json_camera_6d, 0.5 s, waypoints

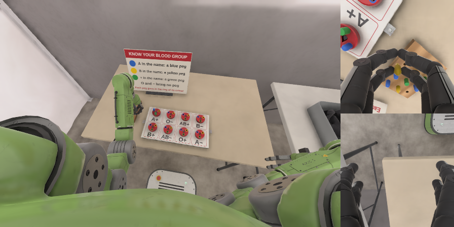R 558 255 611, 0 50 87, -99 -14 8, 126, tips 18 -74 147, 18 74 147, -18 74 147, -18 -74 147. L -214 -16 790, 0 50 87, -90 38 -22, 0, tips 18 7 145, 18 -6 146, -18 -12 147, -18 14 147. Base. Camera 766, 0 -50 -87
{"right": {"position": [0.558, 0.255, 0.611], "rotation": [-0.165, 0.853, -0.495, -0.986, -0.144, 0.081], "gripper": 0.126, "thumb": [0.018, -0.074, 0.147], "index": [0.018, 0.074, 0.147], "middle": [-0.018, 0.074, 0.147], "ring": [-0.018, -0.074, 0.147]}, "left": {"position": [-0.214, -0.016, 0.790], "rotation": [0.441, 0.779, -0.447, -0.898, 0.382, -0.220], "gripper": 0.000, "thumb": [0.018, 0.007, 0.145], "index": [0.018, -0.006, 0.146], "middle": [-0.018, -0.012, 0.147], "ring": [-0.018, 0.014, 0.147]}, "base": [0.000, 0.000, 0.000]}

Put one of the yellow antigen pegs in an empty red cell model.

{"right": {"position": [0.559, 0.256, 0.611], "rotation": [-0.165, 0.854, -0.494, -0.986, -0.144, 0.080], "gripper": 0.126, "thumb": [0.018, -0.074, 0.147], "index": [0.018, 0.074, 0.147], "middle": [-0.018, 0.074, 0.147], "ring": [-0.018, -0.074, 0.147]}, "left": {"position": [-0.104, 0.044, 0.757], "rotation": [0.433, 0.780, -0.451, -0.901, 0.375, -0.217], "gripper": 0.000, "thumb": [0.018, 0.005, 0.145], "index": [0.018, -0.004, 0.144], "middle": [-0.018, -0.005, 0.145], "ring": [-0.018, 0.008, 0.145]}, "base": [0.000, 0.000, 0.000]}
